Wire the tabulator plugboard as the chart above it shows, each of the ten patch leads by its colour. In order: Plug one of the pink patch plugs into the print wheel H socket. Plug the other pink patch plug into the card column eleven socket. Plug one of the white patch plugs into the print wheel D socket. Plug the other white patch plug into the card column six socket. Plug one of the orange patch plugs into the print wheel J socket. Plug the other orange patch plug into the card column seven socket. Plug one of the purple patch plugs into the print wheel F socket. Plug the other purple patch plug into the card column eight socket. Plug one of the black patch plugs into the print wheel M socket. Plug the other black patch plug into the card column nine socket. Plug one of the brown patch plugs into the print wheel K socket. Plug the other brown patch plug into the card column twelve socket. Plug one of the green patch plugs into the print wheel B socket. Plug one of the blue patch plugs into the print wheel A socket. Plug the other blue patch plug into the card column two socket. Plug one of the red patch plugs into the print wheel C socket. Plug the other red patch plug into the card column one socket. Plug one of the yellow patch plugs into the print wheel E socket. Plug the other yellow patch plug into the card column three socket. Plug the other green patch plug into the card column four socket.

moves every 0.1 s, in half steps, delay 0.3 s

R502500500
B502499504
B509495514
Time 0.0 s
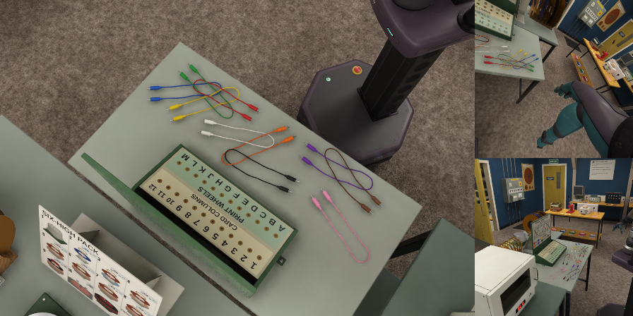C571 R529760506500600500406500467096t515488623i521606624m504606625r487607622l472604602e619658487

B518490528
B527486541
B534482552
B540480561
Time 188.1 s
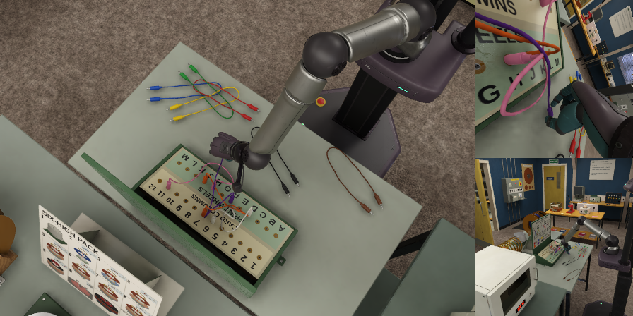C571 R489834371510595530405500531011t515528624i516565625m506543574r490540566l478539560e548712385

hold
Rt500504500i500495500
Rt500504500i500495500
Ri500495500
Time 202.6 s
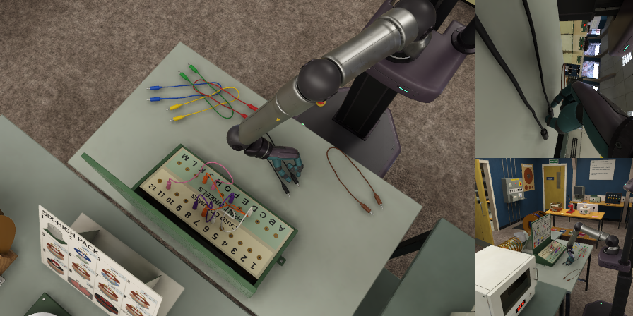C571 R543838352538564433587500549006t515532624i515562625m507543574r490540566l479539560e547728379

Rt500504500i500495500
Rt501503499i501496499
Rt501510496i502489496m500500498r500501498l500500498
Rt502516494i503484493m500500497r500500497
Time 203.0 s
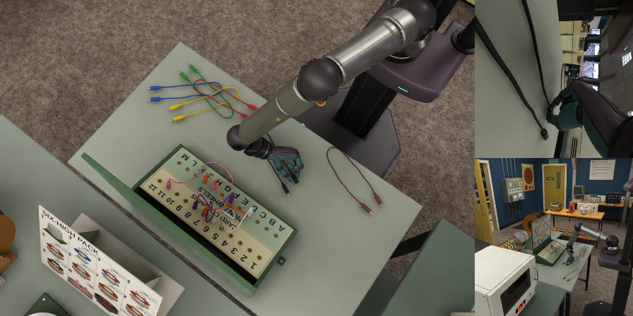C571 R543837352538564433587500549002t515535625i515560626m507543574r490540566l479539560e547728378

Rt501510497i502491497m500500497r500500497l501500497
Rt501507498i501493498m500500497r500500497
Rm500500497r500500497l501500498
Rt501510497i501491497m500500497r500500497l500500498
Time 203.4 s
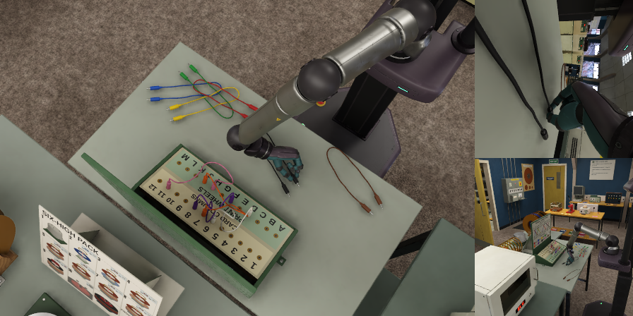C571 R543837352538564433587500549000t515536624i516558625m507543571r490540564l479539557e547728378

Rt501508498i501493498m500500497r500500497l500500498
Rm500500497r500500497l500500498
Rm500500497l500501498
Rm500500497r500501498l500501498
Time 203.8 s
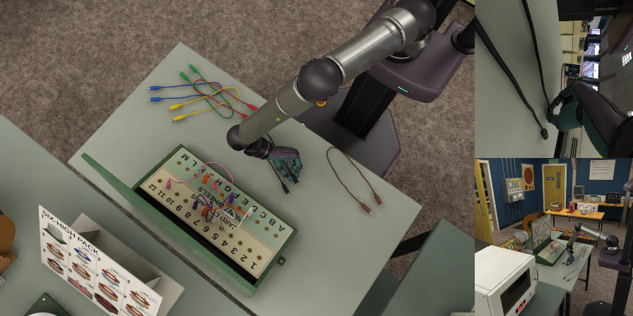C571 R543837352538564433587500549001t515535624i516558625m507544568r490540560l479539555e547728379

R500492502
R497480504
R487460510502502500500m500501499r499501499l500501499
R469440520504506499500
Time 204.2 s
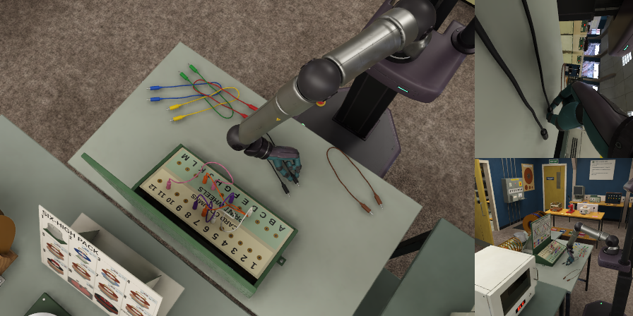C571 R543837352538564433587500549001t515535624i516559625m507544564r490541558l479540552e547727379

R447428531507520491500
R428426543513540482500r500501499
R415434547518558472500e456486571
R413446547523570465500t501508497i502492497r500502499
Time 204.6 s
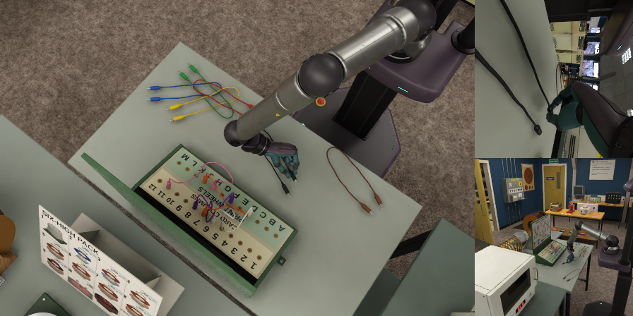C571 R539829355536565433589498546001t515536624i516559626m507545563r490541557l478541552e547722381

R415456543522576459500
R420462540520580454500i501492497
R421468536519580452500t501510497i501490497
R421470532517580450500t501512496i501488496
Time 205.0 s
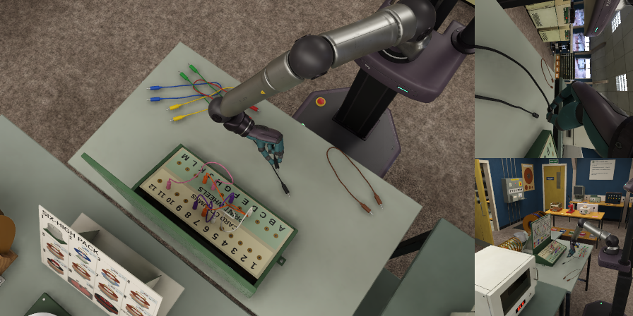C571 R524820362523568430597478510001t515536624i517559625m507545563r490543556l478541551e540720392

R422474528515578448500t501514495i502487495
R424476526513578445500t501515495i502485494
R422478526510576443500t502517494i503483493m499500499
R422478524508576441500
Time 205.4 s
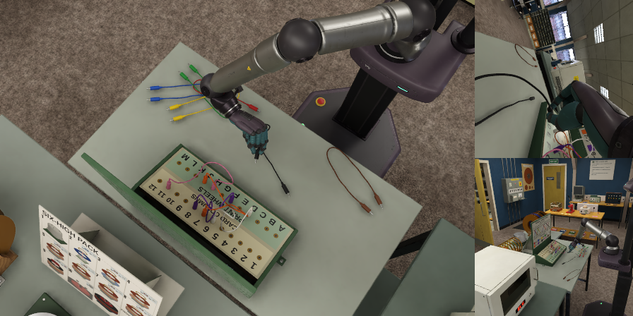C571 R510815367510571430581453465001t515536624i516558625m507545563r490543556l478541551e535721403

R421480520506574438500
R419482517504574438500
R418484513503572436500
R416484511499570433500
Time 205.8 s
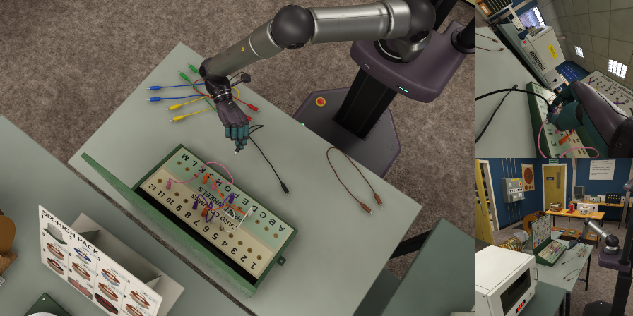C571 R497812371504572431540435435000t515536624i516558625m506545563r490543556l478541551e532722412

R416486507497568431500
R417490503497566429500
R416492495496564427500
R417496489496562427500
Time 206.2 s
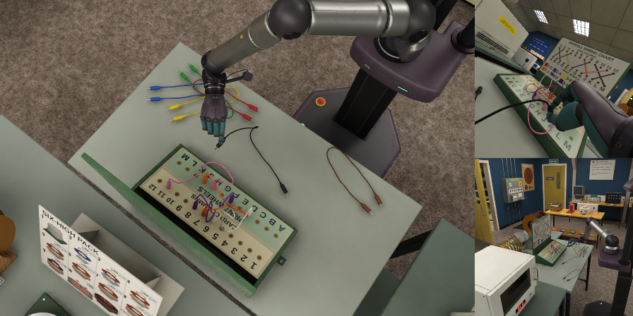C571 R483809373504571430486431429000t515536624i516558625m506545563r490543556l478541551e531721418

R418500483494558427500
R421506475493554428500
R426514466494548437500
R437524459496538453500
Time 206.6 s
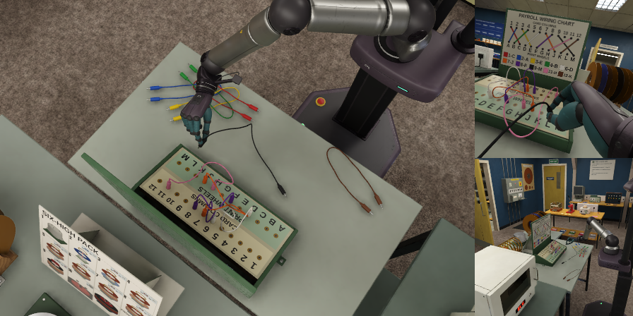C571 R469809372508567426437446445000t515536624i516557625m506545562r490543556l478541551e531720419

R453530461498524469500
R470530470
R484522482501506494500
R495512489t501512496i502490496
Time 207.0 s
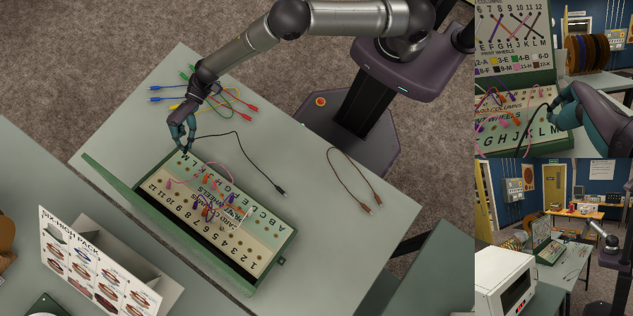C571 R457812366510561422413468463000t515536624i516557625m506545562r490543556l478541551e530724416

Rt501507498i501494498l500501499
hold
hold
R502498500
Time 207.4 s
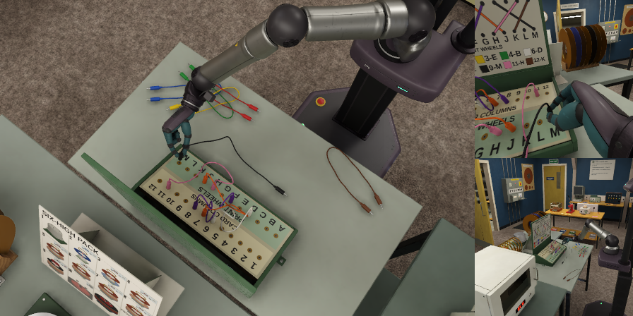C571 R455815364510561421411471466000t515536624i516558625m506545562r490543556l478542551e530727415

hold
R500502500
R500508500
R500512498
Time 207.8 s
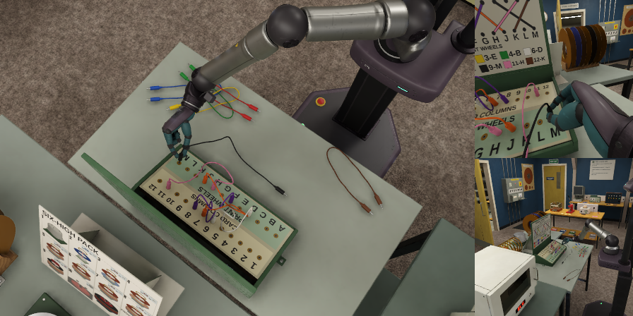C571 R455815364510561422411470466001t515536624i516558625m506545562r490543556l478542551e530727415

R500512498
R500512498
R500510498
R500506498
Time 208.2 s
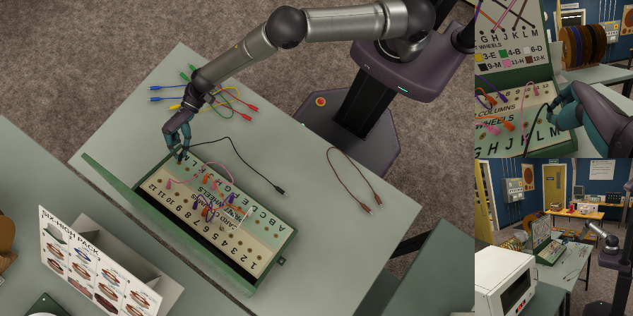C571 R455817363510561422411470466001t515536624i516558625m506545562r490543556l478542551e530729415

hold
Rt500508498i501492498
Rt500510497i501491497
Rt501512496i502489496
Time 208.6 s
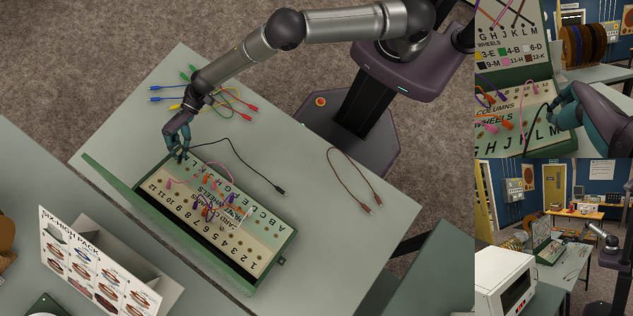C571 R454818363510561422411470466001t516536624i516558625m506545562r490543556l478542551e529730415

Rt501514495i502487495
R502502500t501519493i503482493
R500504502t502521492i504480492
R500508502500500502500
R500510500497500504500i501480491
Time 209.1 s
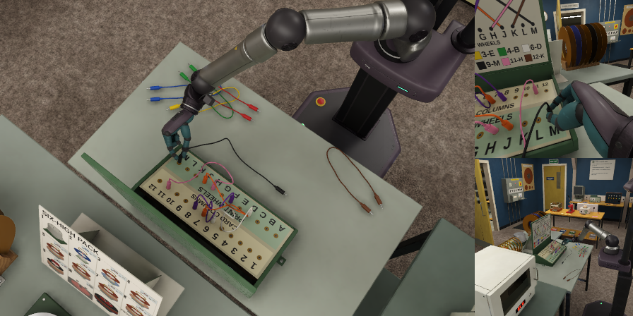C571 R454818363510561422411470466000t516536624i516558625m506545562r490543556l478542551e529731415

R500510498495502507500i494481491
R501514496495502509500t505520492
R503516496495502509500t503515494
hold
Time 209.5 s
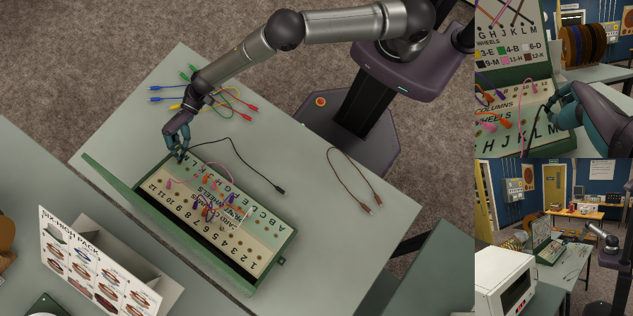C571 R454820364509561421411469466000t514543622i521550623m506545562r490543556l478542551e529732416

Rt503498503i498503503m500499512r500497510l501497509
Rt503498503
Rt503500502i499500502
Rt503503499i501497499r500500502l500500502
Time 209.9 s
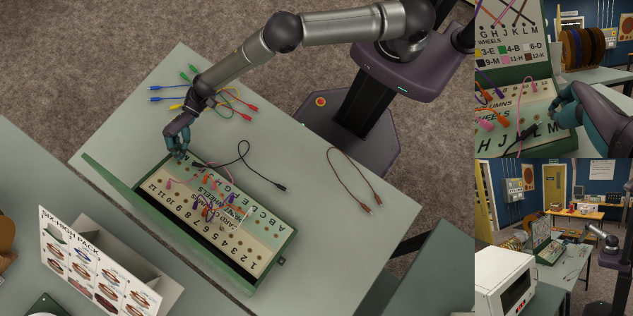C571 R454822363506559420412464467000t512543622i518552624m506544565r490542558l478541552e528735416

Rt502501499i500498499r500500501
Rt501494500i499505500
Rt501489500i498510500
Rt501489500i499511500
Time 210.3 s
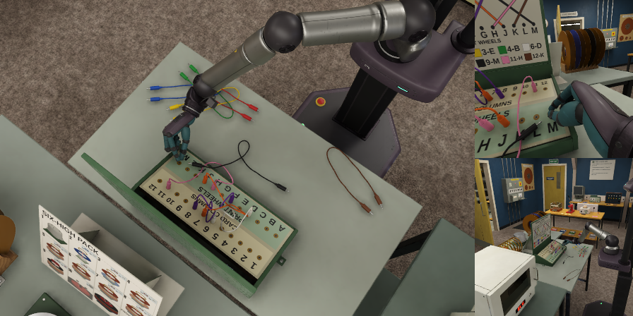C571 R454822363506559420412464468000t514541624i517553626m506544574r490540566l479539559e528735416

hold
hold
hold
hold
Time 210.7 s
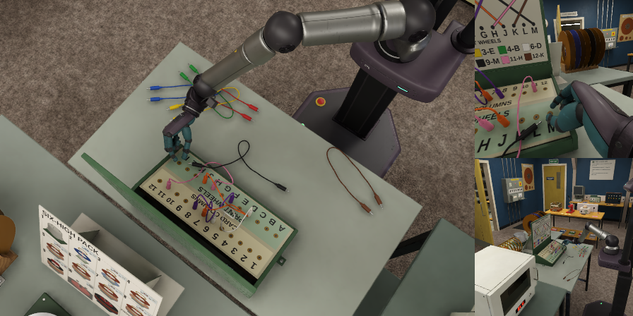C571 R454822363506559420412464468008t515530624i515563625m506544574r490540566l479539559e528735416

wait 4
R504498499
hold
hold
hold
R504486501501500504500
R508474499505500509500
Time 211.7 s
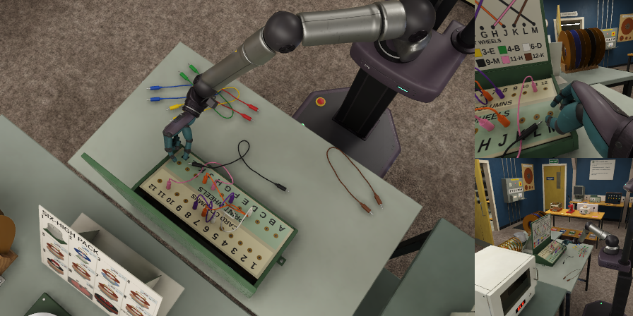C571 R454822363506559420412464468010t515529624i515564626m506544574r490540566l479539559e528735416

R514464498513498524500
R523462495525498540500
R531464492537496557500
R536470489547496571500
R540478487552496576500
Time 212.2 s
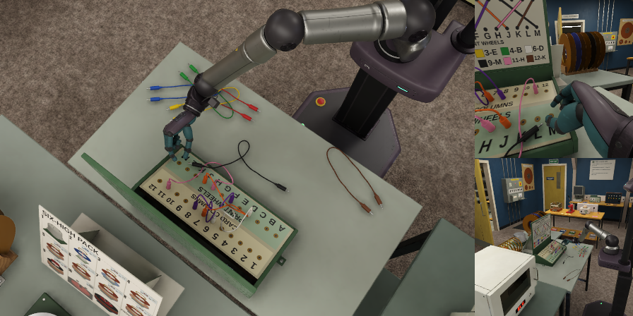C571 R455818363501563422415459466010t515529624i515564626m506544574r490540566l479539559e530728415

R540484487558496578500
R540490487560496577500
R540496487564496577500
R540504487567496576500
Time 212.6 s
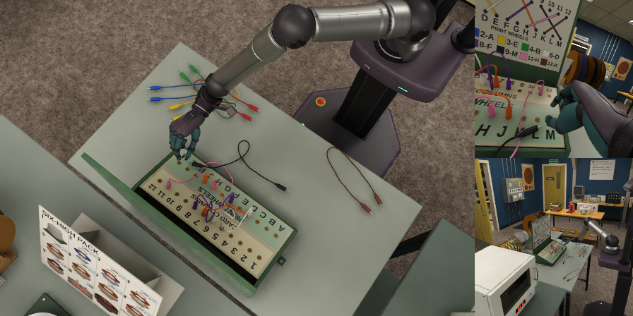C571 R459814361475576440436441451010t515529624i515564626m506544574r490540566l479539559e535717406

R540508487569496572500e558494399
R540514487570496568500
R538520489566496563500
R533530492560498552500
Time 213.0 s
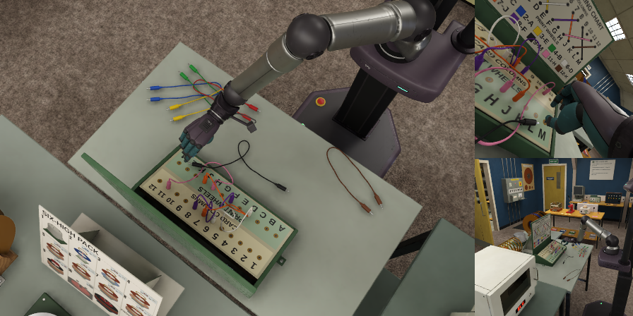C571 R464814360443575467463441428010t515529624i515564626m506544574r490540566l479539559e543713392

R529536494547498541500
R521536497531498526500
R512534498
R506522501
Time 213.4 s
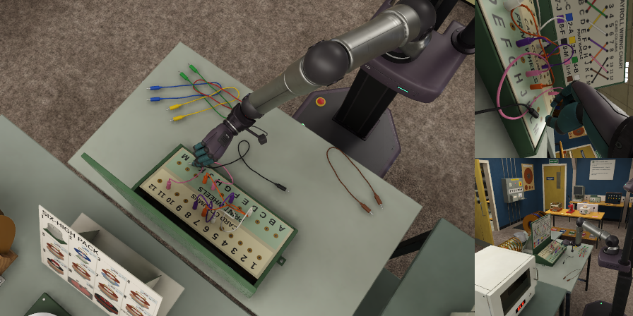C571 R469817359420560491482462409010t515529624i515564626m506544574r490540566l479539559e551717378

hold
hold
hold
hold
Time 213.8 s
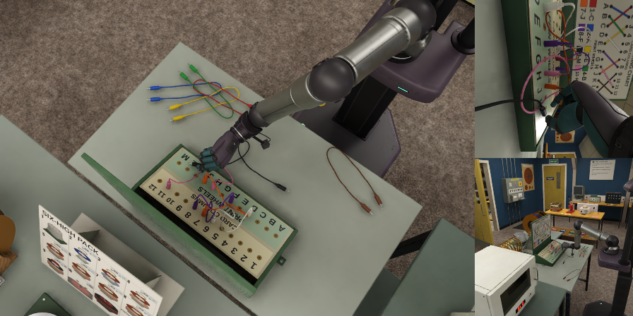C571 R471822359415553496485470406010t515529624i515564626m506544574r490540566l479539559e552721374

hold
hold
R500498502
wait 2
R496510499
R492520497502498502500
R492524497
R494520497
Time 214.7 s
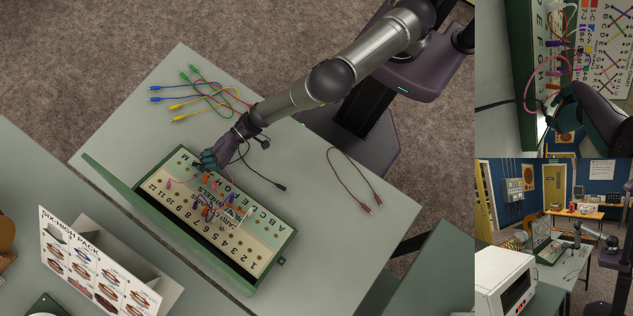C571 R471822359416553496485470406010t515529624i515564626m506544574r490540566l479539559e552722375

hold
hold
hold
Rt500504500i500495500
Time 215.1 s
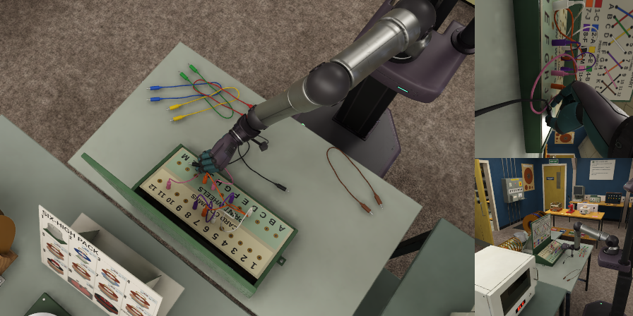C571 R469826358415553496486470406010t515529624i515564626m506544574r490540566l479539559e551726374

hold
Rt500504500i501494500
Rt500504500i501493499
Ri501493499
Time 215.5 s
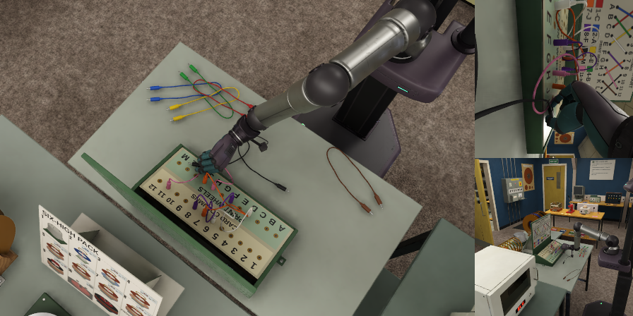C571 R469826358415552496486470406007t515531624i515563626m506544574r490540566l479539559e551726374

Rt500504500i501493499
Rt500505498i501492497m500500499r500500499
Rt501512496i502486495m500500497r500500497l500500498
Rt502517493i504481492l501500497
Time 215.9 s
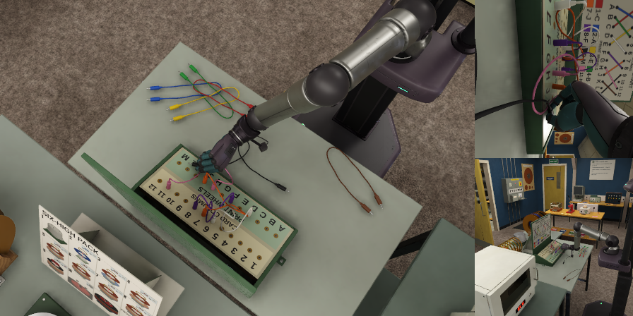C571 R469826358415552495487470406002t515534624i516559626m506544574r490540566l479539559e551726374

Ri503482493m500500497r500500497
R502502502t502517494i503481492m500500497r500500497l501501498
Rm500500497r500500497l501500498
Rm500500497r500500497l500500498
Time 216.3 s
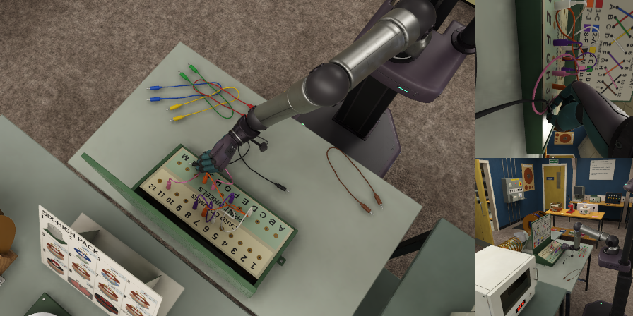C571 R469826358415552495486470406000t515536624i517558626m506544572r490540563l479539557e551726374

hold
Rm500500497r500501497l500500498
R502494502
R500482502498502498500m500500497r500501498l500501498
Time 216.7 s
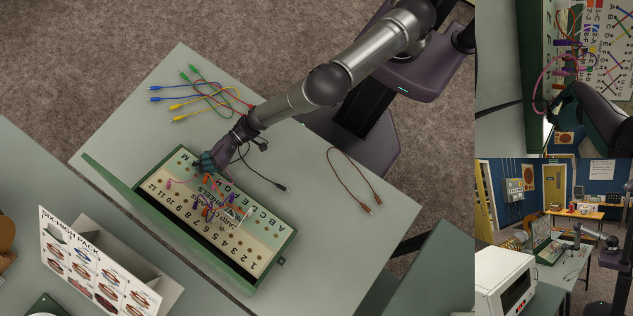C571 R469826358415552496486470406000t515536624i516557625m506544568r490540560l479540554e551726374

R497458504495504495500t502514495i503484494m500500497r500501498
R493428509491502493500t501509498i502490497l500501498
R485412518476502481500t501507498i501492497m500501498r500501499l500501499
R476414529459502462500r499501499
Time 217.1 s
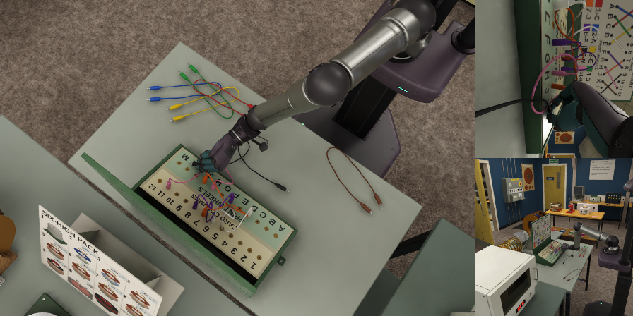C571 R469824358416553496485469406000t515535624i516557625m506544565r490541557l478541552e552723375

R471430532442502448500
R469446534436502437500t501509497i501491497
R470462530434502433500t501508498i501492498r500501500
R470472528435502429500
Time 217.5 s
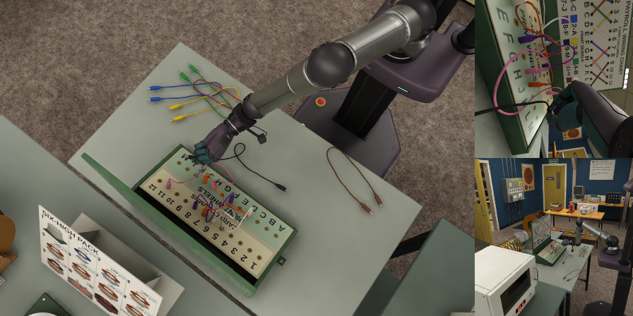C571 R466811361426565485477455414002t515534624i516557625m506545563r490542556l478541551e549711385

R470482524435502427500
R471488522437502425500t501509497i501491497
R473496521440504421500i501492497
R474502517444504420500
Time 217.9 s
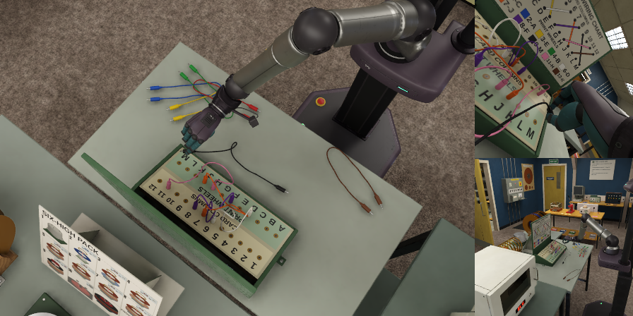C571 R462807364454579459455439434002t515534624i516557626m506545563r490543556l478542551e541708402

R474506513448504420500t501508498
R475514509452504421500
R475524503459504428500
R476536495468504441500
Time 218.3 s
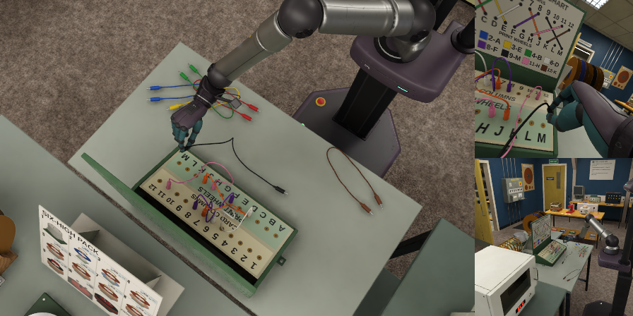C571 R459807366488574434428447454002t515535624i516557625m506545563r490543556l478542551e534714414

R481540489479504459500
R487536490489502478500
R495524491
hold
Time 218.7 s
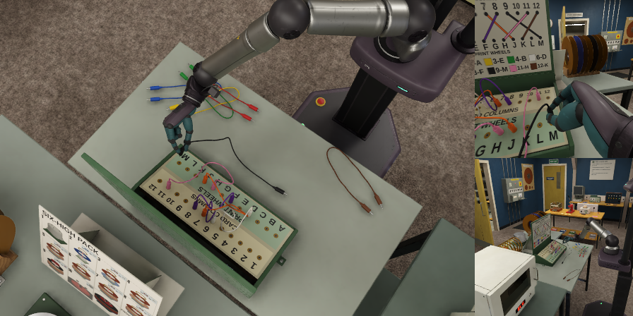C571 R456812365510560420412468464002t515534624i516557625m506545563r490543556l478542551e530725418

R502504498
hold
hold
hold
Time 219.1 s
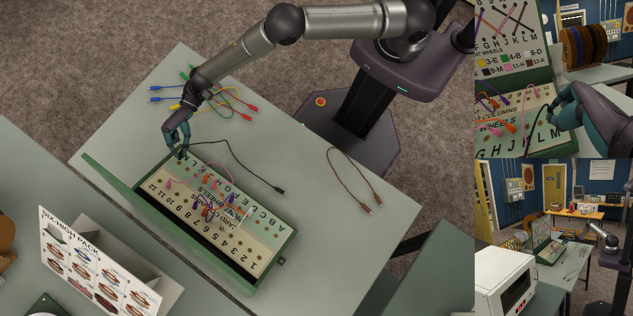C571 R455815364512557419411470465002t515534624i516557625m506545563r490543556l478542551e529730418

R502498500
hold
R502502498t502510497i501491497
R503508496
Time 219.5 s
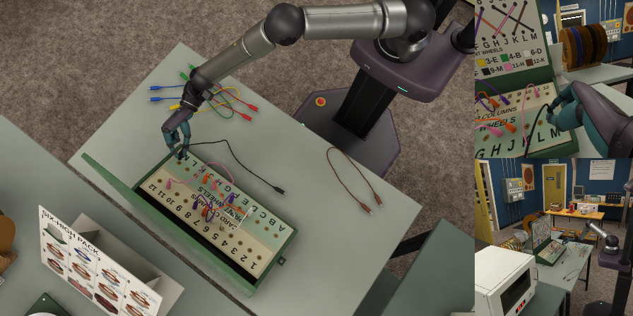C571 R455815364512557419411470465002t515534624i516557625m506545563r490543556l478542551e529730418

R501512496
R501512496
R499510496
R499510496
R500508498
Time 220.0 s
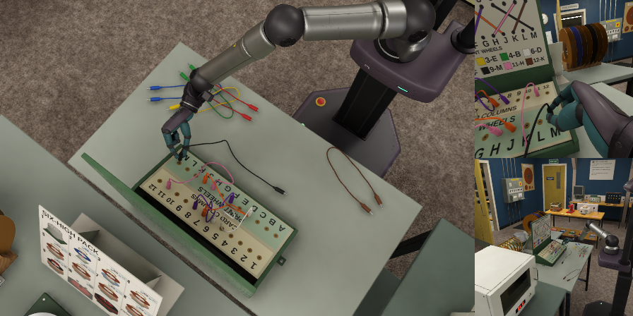C571 R454817363512558419411470465002t515534624i516557625m506545563r490543556l478542551e529732418

hold
R502502500t501511497i502490497
Rt501513496i502488496
Rt501515495i502486495
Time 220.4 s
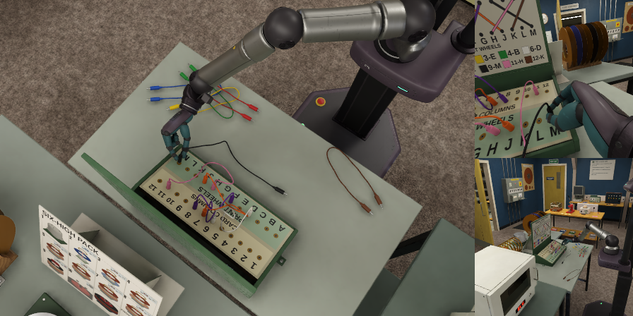C571 R454819363512557419411470465002t516534624i516557625m506545563r490543556l478542551e528733418

Rt501516494i502483493
Rt502520492i504480491
R502500498t502521492i504478491
R502502498
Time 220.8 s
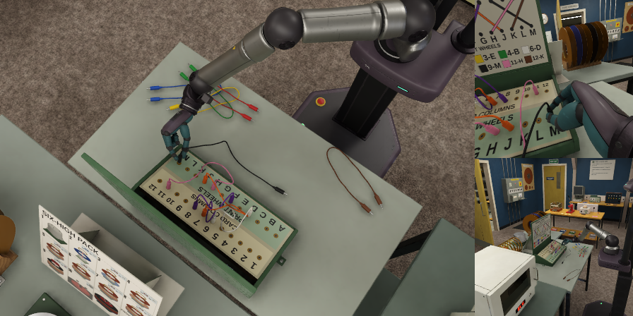C571 R454819363512557419411470465001t516535624i516557625m506545563r490543556l478542551e528733418

R501504496498500502500
R501508496497502504500
R502512498497502506500
R502514498497502506500
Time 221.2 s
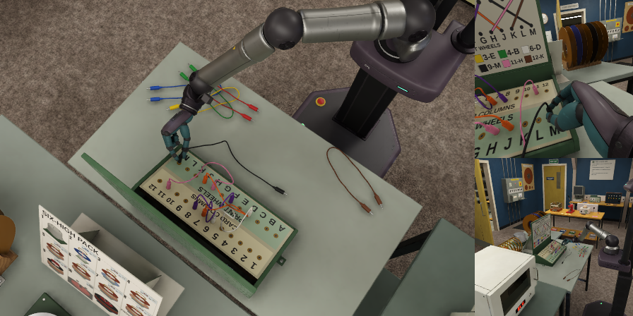C571 R454819363512557419411470465001t516535624i517557626m506545563r490543556l478542551e528734418

R502518498497502506500
R502514498497502508500
hold
hold
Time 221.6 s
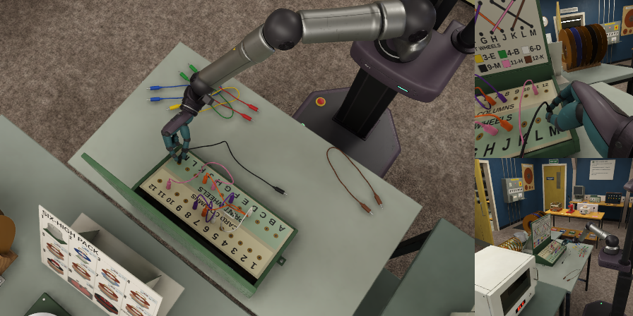C571 R453820362510556418412467467001t517535624i517557626m506545563r490543556l478542551e528736418

hold
hold
R504514497500500502500
R505520495499500504500
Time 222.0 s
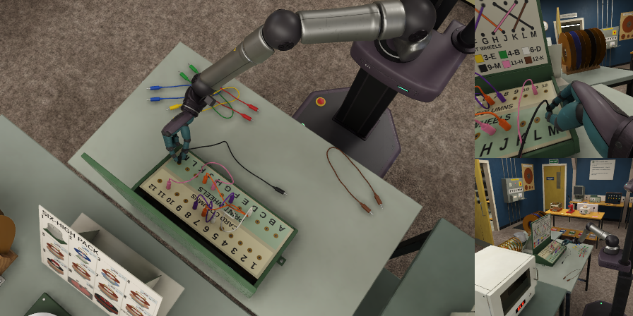C571 R453820363508555417412464468000t518536624i517557626m506545563r490543556l478542551e528737419

R505522495499500506500t498521492i503478490
R505522495499502506500
hold
R504514497500500502500
